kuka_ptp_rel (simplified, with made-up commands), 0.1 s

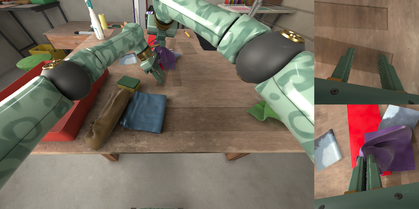R joints 119 -1 -79 44 85 -80 71, 822 -6 154, 67 12 -73, 3 -99 -13, 4. L joints 109 -1 -79 29 141 -98 -44, 711 -21 21, -9 -54 -84, -98 19 -1, 41. Torso joints 105. Base. Head 0 50. Camera 262 0 347, 64 0 -77, 0 -100 0

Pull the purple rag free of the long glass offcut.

R: PTP_REL {A1 -0.73, A2 0.53, A3 0.90, A4 0.45, A5 0.06, A6 1.87, A7 -0.01}
R: GRIP(5.7)
L: GRIP(41.1)
